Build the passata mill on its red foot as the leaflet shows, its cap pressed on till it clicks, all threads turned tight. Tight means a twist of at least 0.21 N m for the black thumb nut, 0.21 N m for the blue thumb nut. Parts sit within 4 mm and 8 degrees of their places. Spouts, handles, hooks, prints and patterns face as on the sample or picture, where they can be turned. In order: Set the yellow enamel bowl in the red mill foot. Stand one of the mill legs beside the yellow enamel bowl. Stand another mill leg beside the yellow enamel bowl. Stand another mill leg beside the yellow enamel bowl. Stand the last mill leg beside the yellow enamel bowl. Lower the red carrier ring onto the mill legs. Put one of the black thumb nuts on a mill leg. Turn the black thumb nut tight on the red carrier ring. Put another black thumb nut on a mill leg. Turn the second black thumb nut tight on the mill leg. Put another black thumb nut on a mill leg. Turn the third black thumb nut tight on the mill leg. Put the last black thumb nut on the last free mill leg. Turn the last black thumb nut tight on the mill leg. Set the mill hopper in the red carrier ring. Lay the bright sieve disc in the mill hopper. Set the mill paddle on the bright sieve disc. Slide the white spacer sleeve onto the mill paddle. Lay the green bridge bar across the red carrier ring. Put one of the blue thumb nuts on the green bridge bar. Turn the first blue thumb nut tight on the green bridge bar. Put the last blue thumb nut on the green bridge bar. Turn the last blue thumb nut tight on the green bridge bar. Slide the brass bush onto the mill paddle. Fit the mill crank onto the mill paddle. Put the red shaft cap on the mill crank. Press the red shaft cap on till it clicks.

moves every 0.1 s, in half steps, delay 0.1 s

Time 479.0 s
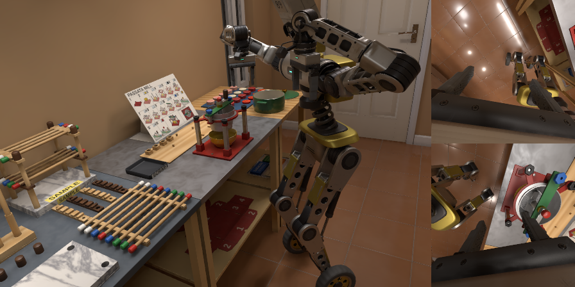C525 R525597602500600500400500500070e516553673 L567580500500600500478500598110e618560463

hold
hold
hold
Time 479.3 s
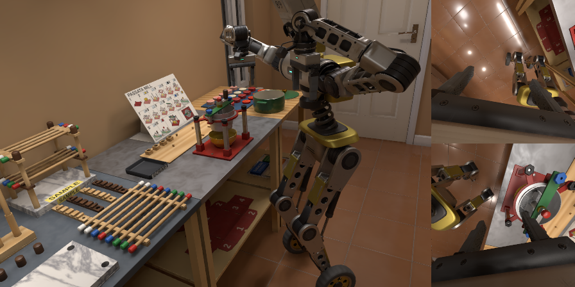C525 R524597602500600500400500500070e515553673 L567580500500600500478500598110e618560463

done
